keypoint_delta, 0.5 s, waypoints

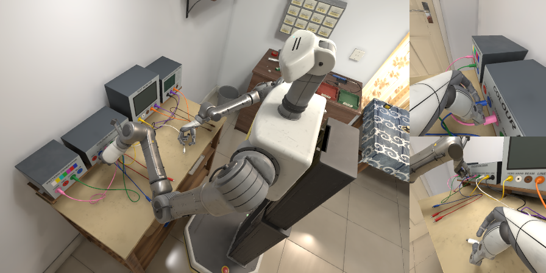R 22 957 740, 3 78 -63, -100 2 -3, 7, tips 17 34 123, 18 67 124, 7 47 80, -11 43 71. L -356 867 568, -43 82 38, 44 -17 88, 0, tips 18 -40 122, 20 -61 123, 7 -49 69, -11 -46 60. Base. Camera 1744, 10 76 64, 99 -13 0

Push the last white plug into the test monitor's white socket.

R493509494496500500505500501t500501500i500499500m500500500r500500500 L496500502502500505498501497t505462476i508534472m500500500r500500501 B500500500
